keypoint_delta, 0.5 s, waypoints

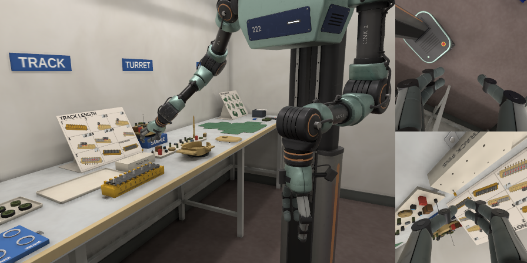R -267 314 1393, -56 65 51, -82 -36 -45, 14, tips 0 -16 145, 12 15 146, -12 14 146. L 218 338 586, 4 100 2, -6 2 -100, 62, tips 0 40 146, 12 -39 147, -12 -39 147. Base. Camera 441, 0 20 98, 100 3 0

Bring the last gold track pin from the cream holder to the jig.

R470548541507501502514492525t500501500i500500500m500500500 L499500499502500505503500496t500500500i500501500m500500499 B500500500
